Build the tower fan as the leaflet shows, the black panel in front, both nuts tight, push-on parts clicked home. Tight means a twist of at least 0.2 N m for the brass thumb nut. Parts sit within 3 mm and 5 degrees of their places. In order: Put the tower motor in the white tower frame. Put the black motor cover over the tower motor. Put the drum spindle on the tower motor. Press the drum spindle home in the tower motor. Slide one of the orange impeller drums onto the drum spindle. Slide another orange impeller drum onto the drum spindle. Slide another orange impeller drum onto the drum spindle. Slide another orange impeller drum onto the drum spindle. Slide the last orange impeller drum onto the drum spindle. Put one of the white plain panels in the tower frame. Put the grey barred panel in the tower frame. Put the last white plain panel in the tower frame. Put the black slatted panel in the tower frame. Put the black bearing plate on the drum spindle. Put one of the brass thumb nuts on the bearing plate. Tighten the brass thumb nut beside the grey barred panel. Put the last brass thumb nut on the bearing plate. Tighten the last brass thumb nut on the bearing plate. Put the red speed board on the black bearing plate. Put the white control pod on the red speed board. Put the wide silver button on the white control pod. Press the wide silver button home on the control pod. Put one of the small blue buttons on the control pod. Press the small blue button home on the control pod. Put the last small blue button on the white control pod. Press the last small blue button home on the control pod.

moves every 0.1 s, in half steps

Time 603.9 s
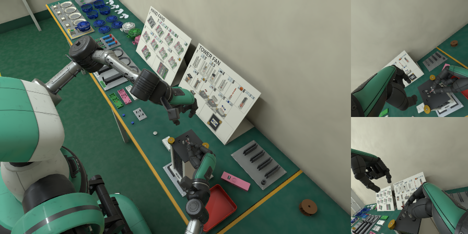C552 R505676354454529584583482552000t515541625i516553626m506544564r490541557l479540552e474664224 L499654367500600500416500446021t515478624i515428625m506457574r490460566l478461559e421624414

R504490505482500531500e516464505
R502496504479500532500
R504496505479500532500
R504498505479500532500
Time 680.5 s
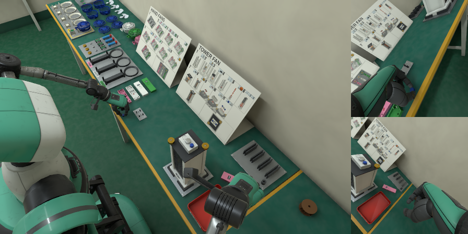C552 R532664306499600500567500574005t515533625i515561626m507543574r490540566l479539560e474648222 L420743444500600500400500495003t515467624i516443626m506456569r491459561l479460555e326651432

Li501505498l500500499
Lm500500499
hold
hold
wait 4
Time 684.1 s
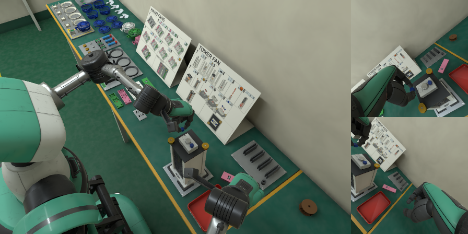C552 R532664306499600500567501574005t515533625i515561626m507543574r490540566l479539560e474648222 L499669367499600500415499447003t515467624i516443626m506456568r491460560l479460554e423641419

L511540490e503494495
L499534502498498499500
hold
hold
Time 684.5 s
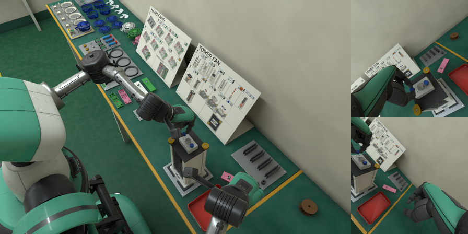C552 R532664306499600500567500574005t515533625i515561626m507543574r490540566l479539560e474648222 L499675367499600500416499445003t515467624i516443626m506456568r491460560l479460554e423641418

hold
hold
hold
hold
L501508503
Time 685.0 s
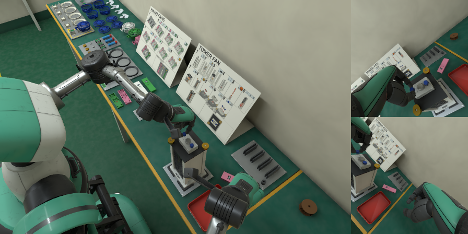C552 R532664306499600500567500574005t515533625i515561626m507543574r490540566l479539560e474648222 L499675367499600500416499445003t515467624i516443626m506456568r491460560l479460554e423641418

L503518502
L502514501
hold
hold
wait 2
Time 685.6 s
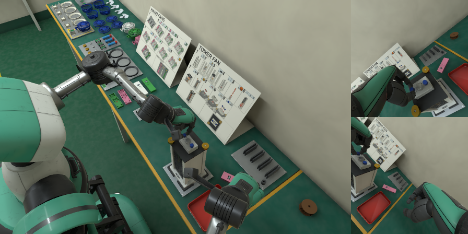C552 R532664306499600500567500574005t515533625i515561626m507543574r490540566l479539560e474648222 L499677367499600500416499445003t515467624i516443626m506456568r491460560l479460554e423642418

L500502500
L499506502
L499510502
L499508502
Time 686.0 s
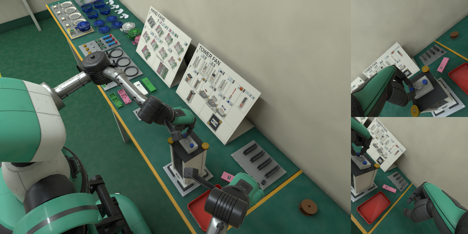C552 R532664306499600500567500574005t515533625i515561626m507543574r490540566l479539560e474648222 L499679368499600500416499445003t515467624i516443626m506456568r491460560l479460554e423643418

L500506500
L500506500
L498506499
L500500500
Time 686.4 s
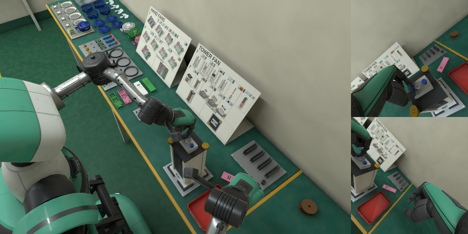C552 R532664306499600500567500574005t515533625i515561626m507543574r490540566l479539560e474648222 L499680368500600500416499445002t515466624i516442626m506456568r491460560l479460554e423643419

L500498500
hold
hold
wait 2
Li501505498
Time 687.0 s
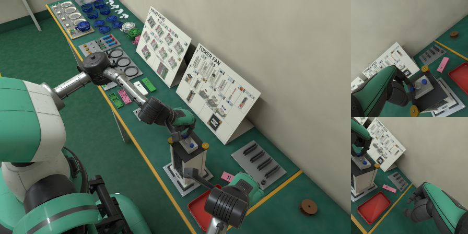C552 R532664306499600500567500574005t515533625i515561626m507543574r490540566l479539560e474648222 L499680368499600500416499445003t515467624i516442626m506456568r491460560l479460554e423643418

L500498500t500497499i500502499
L499496502t500501500i500499500
hold
L498492499t500502500i500499500
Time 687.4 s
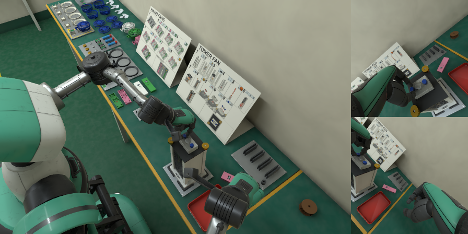C552 R532664306499600500567500574005t515533625i515561626m507543574r490540566l479539560e474648222 L499679368499600500416499445004t515468624i516441626m506456568r491460560l479460554e423643419

L498488499t500502500i500498500
L493482496t500504500i499496500
L488478492t500505500i499493500m500500502r500500502l500500502
L481484485501500498500t500503500m500501504l500501502
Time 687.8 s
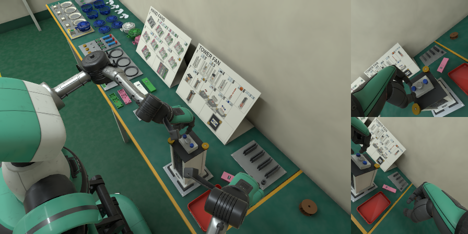C552 R532664306499600500567500574005t515533625i515561626m507543574r490540566l479539560e474648222 L498676367499600500416499445010t515472624i515437626m506456568r491460561l479460555e423641418

L477496480l500501503
L484500487m500501503r499500502
L493500496m500500502l500500502
Lm500500502r500500502l500500502
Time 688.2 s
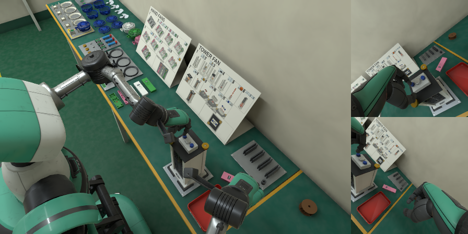C552 R532664306499600500567500574005t515533625i515561626m507543574r490540566l479539560e474648222 L495675364500600500416500445013t515473624i515434626m506457573r490460563l479461558e423641418

Lr500500502
Lr500500502
L500500500
Lr500500501
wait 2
L501502503
L500504504500502500500
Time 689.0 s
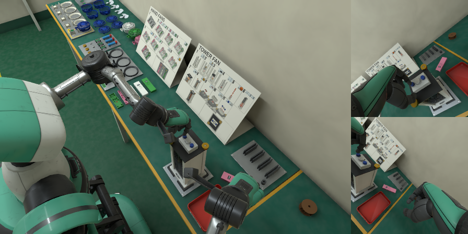C552 R532664306499600500567500574005t515533625i515561626m507543574r490540566l479539560e474648222 L495676365500600500416500445013t515473624i515434626m506457574r490460566l478461559e423641418

L500506504
L499508502
L499510502
L497510501
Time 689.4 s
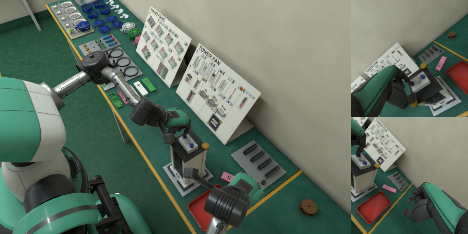C552 R532664306499600500567500574005t515533625i515561626m507543574r490540566l479539560e474648222 L495677365500600500416500446013t515473624i515434626m506457574r490460566l478461559e423642419

L496510502
L496514502
L496518502
L496520502
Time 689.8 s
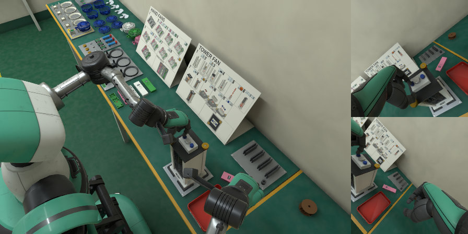C552 R532664306500600500567500574005t515533625i515561626m507543574r490540566l479539560e474648222 L494678365502600500416502446013t515473624i515434625m506457574r490460566l478461559e422643420

L502500501500500500500
L499500502501500503500i499500500
hold
hold
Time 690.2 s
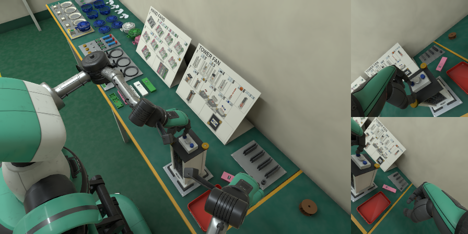C552 R532664306499600500567501574005t515533625i515561626m507543574r490540566l479539560e474648222 L495678365501600501416502446013t515473624i515434625m506457574r490460566l478461559e422643419

hold
hold
L490472512499500502500t500502500i500498500
L479448529t500507500i500491500
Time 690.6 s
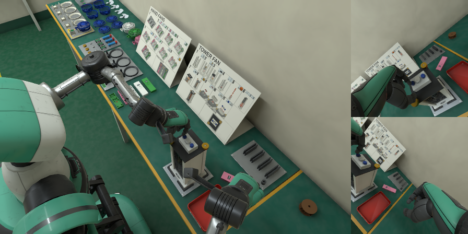C552 R532664306499600500567500574005t515533625i515561626m507543574r490540566l479539560e474648222 L494676366501600500416501446013t515473624i515433625m506457574r490460566l478461559e422642420

L464452553499502502500t500513500i500487500
L450472575499504502500t500516500i500484500
L442480586500506500500t500516500i500485500e421502563
L441482588e414502559
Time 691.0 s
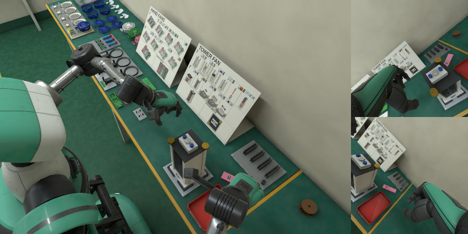C552 R532664306499600500567500574005t515533625i515561626m507543574r490540566l479539560e474648222 L484668380501600500414500449040t515491624i515415625m506457574r490460566l478461559e409641431

L442482586501504503500i500496500e411506552
L443484585501504503500e410506544
L442484586501504503500
L442482586499504502500
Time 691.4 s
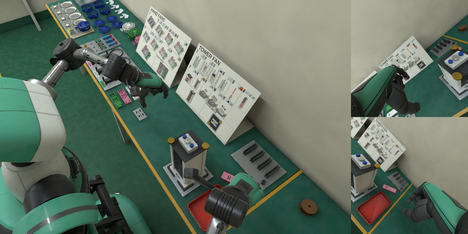C552 R532664306499600500567500574005t515533625i515561626m507543574r490540566l479539560e474648222 L471665399500600500413500451047t515496624i515411625m506457574r490460566l478461559e389643441

L440482585499506502500
L440484585
L442486586502504501500
L442486586500504500500
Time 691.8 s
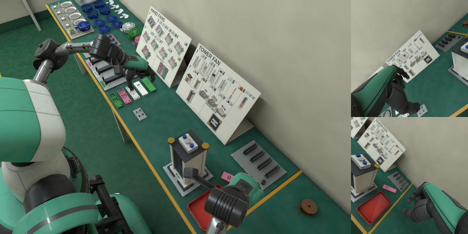C552 R532664306499600500567500574005t515533625i515561626m507543574r490540566l479539560e474648222 L458661418499600500411499454047t515496624i515411625m506457574r490460566l478461559e368646445

L442490586500504500500
L442496586500504500500
L441500588501506503500
L441504588
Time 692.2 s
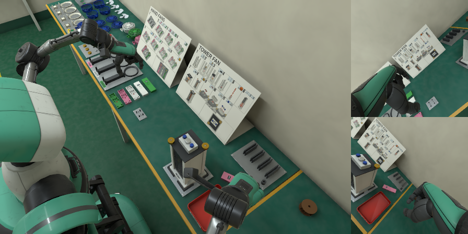C552 R532664306499600500567500574005t515533625i515561626m507543574r490540566l479539560e474648222 L445660436499600500409499458047t515496624i515411625m506457574r490460566l478461559e349647442

L443510585500504500500
L444514580500504500500
L454514568500504500500
L467510548
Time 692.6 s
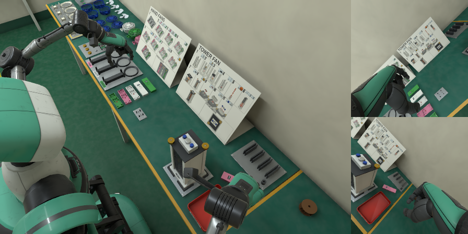C552 R532664306499600500567500574005t515533625i515561626m507543574r490540566l479539560e474648222 L434663453499600500408499460047t515496624i515411625m506457574r490460566l478461559e335648437

L484506525
L495502508
hold
hold
Rt500499500i500501500
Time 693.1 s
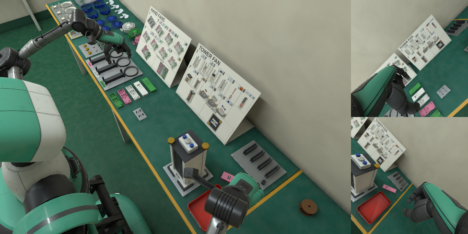C552 R532664306499600500567500574005t515533625i515561626m507543574r490540566l479539560e474648222 L432664457499600500408499461047t515496624i515411625m506457574r490460566l478461559e333648436

Rt500493500i500507500
Rt500488500i500513500
Rt500484500i499516500
Rt500483500i499517500
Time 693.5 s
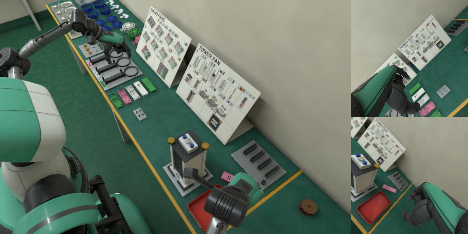C552 R532664306499600500567500574022t515521625i515573626m507543574r490540566l479539560e474648222 L432664456499600500408499460047t515496624i515411625m506457574r490460566l478461559e333648436

hold
hold
hold
hold
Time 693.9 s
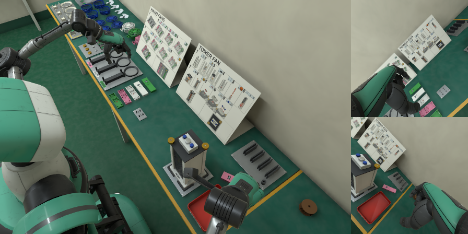C552 R532664306499600500567500574039t515509625i514584626m507543574r490540566l479539560e474648222 L432664456499600500408499460047t515496624i515411625m506457574r490460566l478461559e333648436

hold
hold
hold
hold
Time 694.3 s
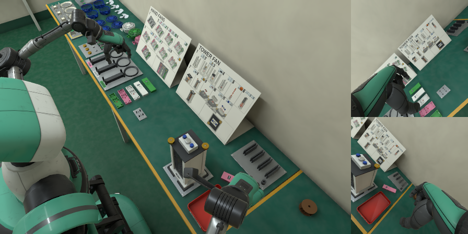C552 R532664306499600500567500574040t515509625i514584626m507543574r490540566l479539560e474648222 L432664456499600500408499461047t515496624i515411625m506457574r490460566l478461559e333648436

hold
hold
hold
hold
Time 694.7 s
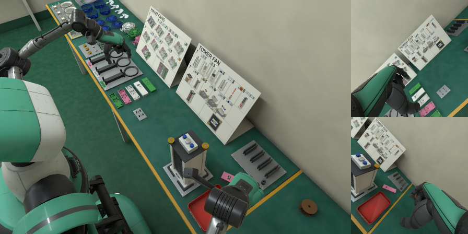C552 R532664306499600500567500574040t515509625i514584626m507543574r490540566l479539560e474648222 L432664456499600500408499461047t515496624i515411625m506457574r490460566l478461559e333648436

done
